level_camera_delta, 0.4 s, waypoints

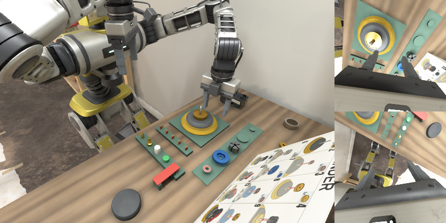R -118 218 505, 0 100 0, -16 0 -99, 92. L 164 385 493, 0 100 0, 78 0 -63, 64. Base. Camera 1289, -1 63 78, 100 1 0

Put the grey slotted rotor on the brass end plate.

R500500500 L562556419500461500483 B500500500
